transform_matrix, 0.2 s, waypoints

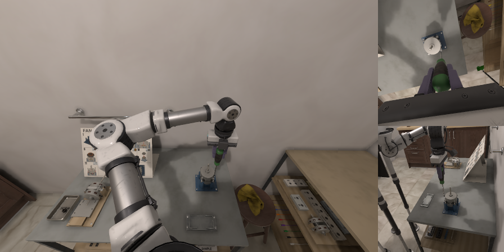R 589 -232 285, 0 0 -100, -32 -95 0, 29. Base. Camera 255 -20 708, 79 -19 -58, -23 -97 0
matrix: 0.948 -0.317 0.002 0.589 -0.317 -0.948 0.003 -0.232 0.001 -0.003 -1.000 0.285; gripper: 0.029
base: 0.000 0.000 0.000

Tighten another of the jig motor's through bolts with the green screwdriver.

matrix: 0.983 0.183 0.000 0.586 0.183 -0.983 0.003 -0.226 0.001 -0.003 -1.000 0.285; gripper: 0.000
base: -0.001 0.000 0.000
